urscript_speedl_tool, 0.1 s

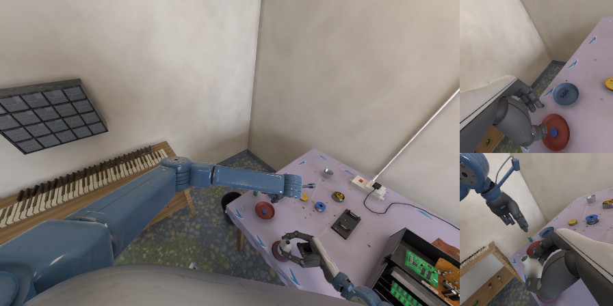R 254 772 252, -85 43 30, 33 -1 94, 38, tips 21 33 176, 34 92 178, 8 93 177, -14 61 80, -31 60 72. L 217 714 478, 1 100 0, 25 -1 -97, 43, tips 21 -34 176, 34 -98 178, 9 -99 178, -14 -57 94, -30 -55 85. Camera 1608, 0 65 76, 100 0 0

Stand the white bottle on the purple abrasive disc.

speedl(in_tool([-0.001, 0.013, 0.004, 0.00, 0.00, 0.00]), a=5) # right
rq_move(212) # right
set_thumb([0.000, 0.000, 0.000]) # right
set_index([0.000, 0.000, 0.000]) # right
set_middle([0.000, 0.000, 0.000]) # right
set_ring([0.000, 0.000, 0.000]) # right
set_little([0.000, 0.000, 0.000]) # right
speedl(in_tool([0.000, 0.000, 0.000, 0.00, 0.00, 0.00]), a=5) # left
rq_move(175) # left
set_thumb([0.000, 0.000, 0.000]) # left
set_index([0.000, 0.000, 0.000]) # left
set_middle([0.000, 0.000, 0.000]) # left
set_ring([0.000, 0.000, 0.000]) # left
set_little([0.000, 0.000, 0.000]) # left
